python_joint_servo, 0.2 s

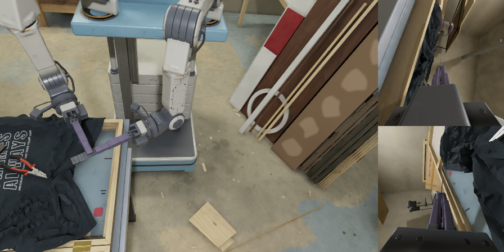R joints 20 62 125 132 75 84, 764 -176 91, 81 47 -34, -30 -17 -94, 0. L joints -19 78 99 139 88 -68, 759 -149 87, 50 -87 0, 30 17 94, 0. Torso joints 809. Camera 1173 7 702, -63 13 -77, 9 99 10
right.servo_j([0.352, 1.078, 2.188, 2.295, 1.301, 1.469])
right.gripper.move(0.000)
left.servo_j([-0.333, 1.361, 1.736, 2.428, 1.536, -1.191])
left.gripper.move(0.000)
torso.move(0.809)

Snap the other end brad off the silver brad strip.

right.servo_j([0.352, 1.078, 2.187, 2.295, 1.302, 1.469])
left.servo_j([-0.325, 1.359, 1.746, 2.421, 1.542, -1.197])
